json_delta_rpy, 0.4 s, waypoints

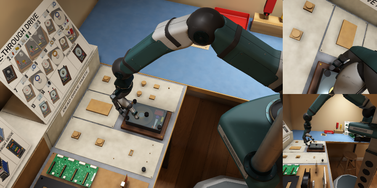R 367 425 86, -52 -31 -80, 69 40 -60, 49, tips 15 3 125, 15 90 126, 6 44 74. Base. Camera -340 606 1145, 59 -19 -79, -31 -95 0

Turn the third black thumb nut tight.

{"arm": {"position": {"x": 8.9, "y": -6.0, "z": 0.2}, "rotation": {"roll": 0.1, "pitch": 0.0, "yaw": 54.0}, "thumb": {"thumb_x": 0.0, "thumb_y": 0.1, "thumb_z": 0.0}, "index": {"index_x": 0.3, "index_y": 0.0, "index_z": 0.0}, "middle": {"middle_x": 0.0, "middle_y": -0.2, "middle_z": -0.3}}, "base": {"forward": -0.1, "left": 0.0, "turn_left": 0.0}}
